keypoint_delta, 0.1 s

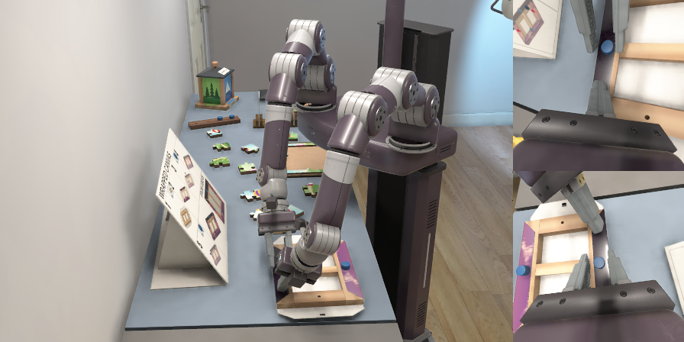R 32 847 1240, 7 74 -67, -100 0 -10, 34. L 34 856 1163, -36 83 43, 92 39 3, 0. Base. Camera 1692, -1 43 90, 100 3 0

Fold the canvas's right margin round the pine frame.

R497484502508502506509500498 L500508501507502499498500498 B500500500
